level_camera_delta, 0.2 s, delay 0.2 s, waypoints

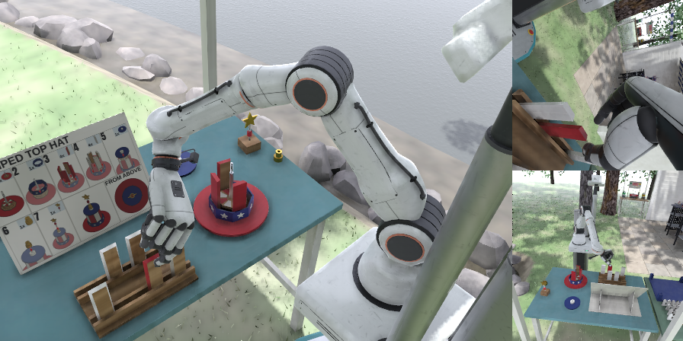R -203 882 670, -48 79 -38, 62 0 -78, 24, tips 21 34 176, 22 98 178, 9 62 105, -14 57 94, -30 55 84. Base. Camera 1857, 3 68 74, 100 -4 0

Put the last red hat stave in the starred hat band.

R499524499500500500492t500507500i500495500m500500500r500500500l500501499 B500501500
